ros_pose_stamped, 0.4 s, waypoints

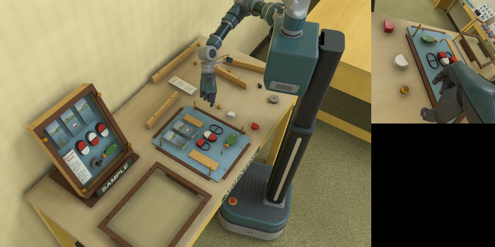R 328 -55 65, 2 1 -100, -35 94 0, 35, tips 15 13 124, 15 82 125, 6 44 74, -10 40 66, -21 39 59. Base. Camera 133 1117 1326, 17 -61 -77, -97 -26 0
pose: {position: {x: 0.3283, y: -0.0547, z: 0.0654}, orientation: {x: -0.176, y: 0.984, z: 0.003, w: 0.011}}
gripper: {position: 0.0348}
thumb: {thumb_x: 0.0149, thumb_y: 0.0128, thumb_z: 0.1245}
index: {index_x: 0.0148, index_y: 0.0815, index_z: 0.1250}
middle: {middle_x: 0.0061, middle_y: 0.0435, middle_z: 0.0739}
ring: {ring_x: -0.0102, ring_y: 0.0401, ring_z: 0.0657}
little: {little_x: -0.0212, little_y: 0.0393, little_z: 0.0593}
base: {forward: 0.0000, left: 0.0000, turn_left: 0.000}

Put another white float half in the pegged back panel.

pose: {position: {x: 0.3440, y: -0.1575, z: 0.0647}, orientation: {x: -0.398, y: 0.917, z: 0.004, w: 0.005}}
gripper: {position: 0.0347}
thumb: {thumb_x: 0.0150, thumb_y: 0.0129, thumb_z: 0.1245}
index: {index_x: 0.0148, index_y: 0.0818, index_z: 0.1250}
middle: {middle_x: 0.0062, middle_y: 0.0435, middle_z: 0.0732}
ring: {ring_x: -0.0103, ring_y: 0.0408, ring_z: 0.0651}
little: {little_x: -0.0215, little_y: 0.0393, little_z: 0.0588}
